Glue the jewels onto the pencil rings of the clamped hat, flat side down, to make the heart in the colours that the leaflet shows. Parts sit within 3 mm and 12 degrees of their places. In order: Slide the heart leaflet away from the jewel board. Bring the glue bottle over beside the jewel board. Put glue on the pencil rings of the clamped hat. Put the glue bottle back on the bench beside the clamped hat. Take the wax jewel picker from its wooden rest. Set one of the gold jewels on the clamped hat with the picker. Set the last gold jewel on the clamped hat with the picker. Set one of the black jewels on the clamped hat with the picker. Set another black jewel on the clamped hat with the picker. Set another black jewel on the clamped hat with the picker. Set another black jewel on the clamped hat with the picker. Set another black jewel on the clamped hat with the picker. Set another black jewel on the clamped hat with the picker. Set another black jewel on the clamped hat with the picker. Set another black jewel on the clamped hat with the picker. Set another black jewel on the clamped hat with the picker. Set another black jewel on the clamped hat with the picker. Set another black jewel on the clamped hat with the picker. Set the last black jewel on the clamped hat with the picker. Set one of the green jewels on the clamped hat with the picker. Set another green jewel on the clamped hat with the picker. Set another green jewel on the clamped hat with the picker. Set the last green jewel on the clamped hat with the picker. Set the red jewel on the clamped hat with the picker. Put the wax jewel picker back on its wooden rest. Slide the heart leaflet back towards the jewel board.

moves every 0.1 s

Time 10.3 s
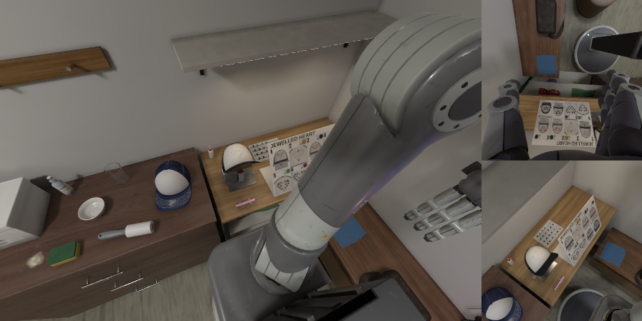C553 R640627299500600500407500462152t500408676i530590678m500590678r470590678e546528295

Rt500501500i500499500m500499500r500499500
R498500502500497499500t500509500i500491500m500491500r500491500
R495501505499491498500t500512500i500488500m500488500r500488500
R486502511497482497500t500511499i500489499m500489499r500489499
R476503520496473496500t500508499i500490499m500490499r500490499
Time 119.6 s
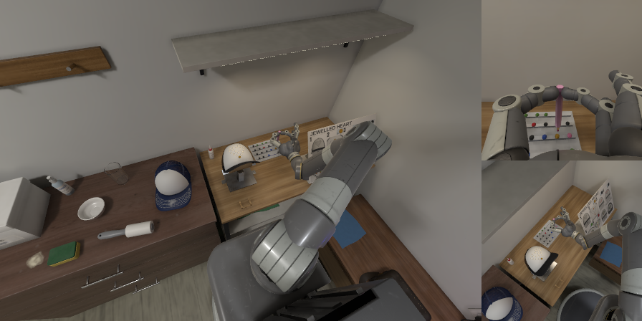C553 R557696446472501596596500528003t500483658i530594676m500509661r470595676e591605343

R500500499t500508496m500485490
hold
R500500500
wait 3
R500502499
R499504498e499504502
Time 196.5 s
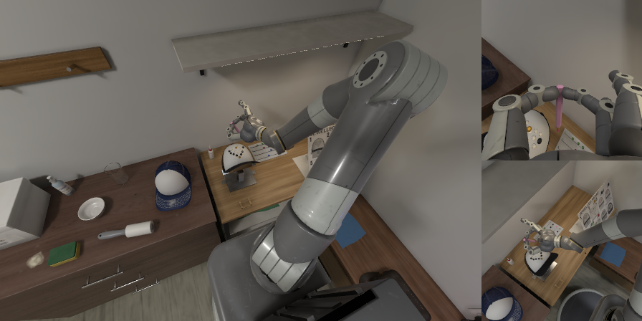C553 R494652417437531571562464570003t500483658i530594676m500509661r470595677e563545322

R549521529503519510500
R551525526503518511500
R551528522503517512500e536544517
R551530519503515513500
R551531516503513513500
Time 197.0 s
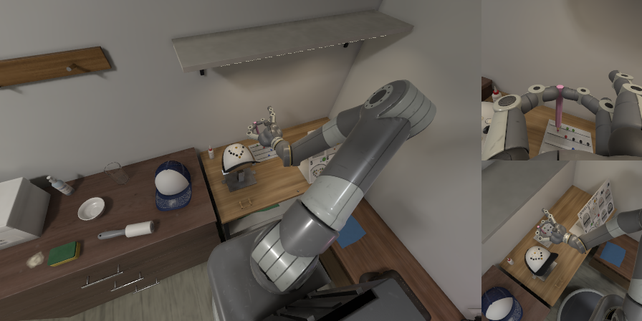C553 R523666431456515589586478546003t500483658i530594676m500509661r470595677e583567331

R551533513503512512500
R550535511503510512500
R548537510503509511500e529554498
R547538508502507510500e523549496
R544537507502506509500e519547495
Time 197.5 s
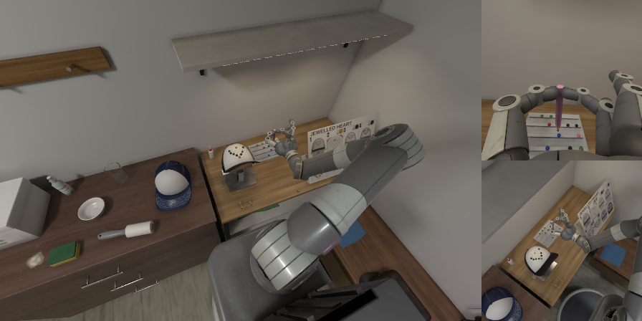C553 R550685437469503595595495531003t500483658i530594676m500509661r470595677e600596331

R535531505502505506500
R524525503501503504500
R514519502
R507513501
R503507500
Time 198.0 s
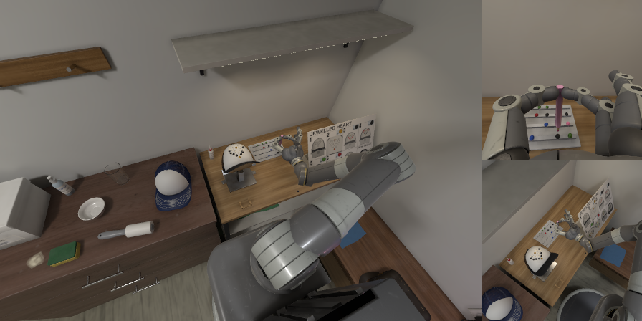C553 R559697438472500596596500528003t500483658i530594676m500509661r470595677e604611329

hold
hold
hold
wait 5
R499502499
R499503499
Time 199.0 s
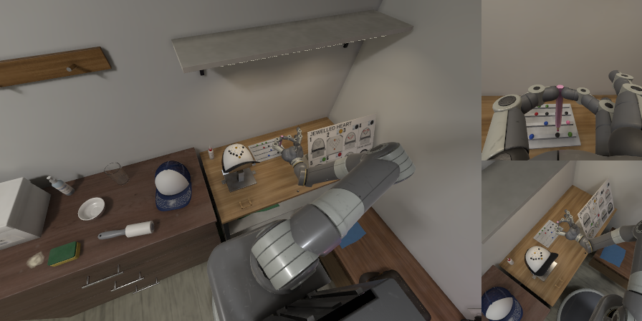C553 R559697438473500596596500527003t500483658i530594676m500509661r470595677e604611330

R500504499
R500505500
R500507500
R500507500
hold
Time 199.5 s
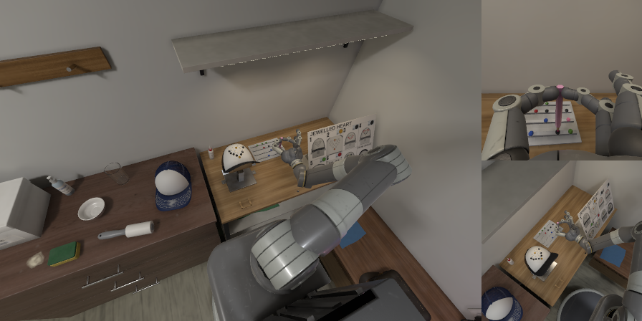C553 R560700438473500596596500527003t500483658i530594676m500509661r470595677e604614330

hold
R500498500
R500495500
R500492500
R500492499
